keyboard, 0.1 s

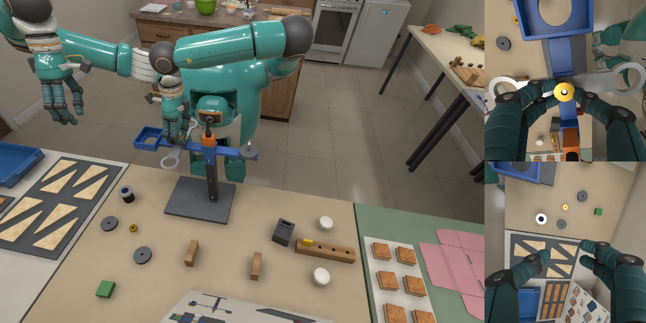R -409 377 501, 2 98 -21, 8 -22 -97, 38, tips 0 -28 145, 12 27 147, -12 27 147. L -165 482 547, 0 100 0, 34 0 94, 16, tips 0 17 145, 12 -18 146, -12 -14 146. Base. Camera 805, 3 73 68, 100 -4 0

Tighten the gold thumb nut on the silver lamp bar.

L> s1 e13 x15
